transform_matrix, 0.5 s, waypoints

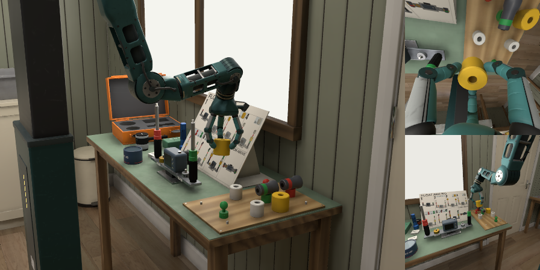R 435 4 182, -13 -13 -98, -37 -91 17, 49, tips 0 -33 152, 29 17 152, -28 16 152. Base. Camera -346 -1297 635, 46 85 -27, 88 -48 0
matrix: 0.918 -0.374 -0.131 0.435 -0.390 -0.911 -0.131 0.004 -0.070 0.172 -0.983 0.182; gripper: 0.049; thumb: 0.000 -0.033 0.152; index: 0.029 0.017 0.152; middle: -0.028 0.016 0.152
base: 0.000 0.000 0.000

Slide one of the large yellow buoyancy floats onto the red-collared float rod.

matrix: 0.911 -0.394 -0.120 0.478 -0.410 -0.895 -0.174 0.152 -0.039 0.207 -0.978 0.243; gripper: 0.034; thumb: 0.000 -0.021 0.149; index: 0.016 0.009 0.148; middle: -0.015 0.009 0.147
